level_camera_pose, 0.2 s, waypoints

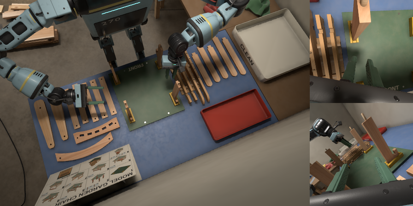R -234 962 321, 99 9 7, 3 39 -92, 60. L 108 970 432, -7 95 -32, -99 -9 -5, 23. Base. Camera 1112, 3 96 28, 100 -3 0
R442741330599509507503539408060 L527743358493595468401491495023 B500500500

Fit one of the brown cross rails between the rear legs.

R442741330599509508504539408060 L537749364506596474404498471023
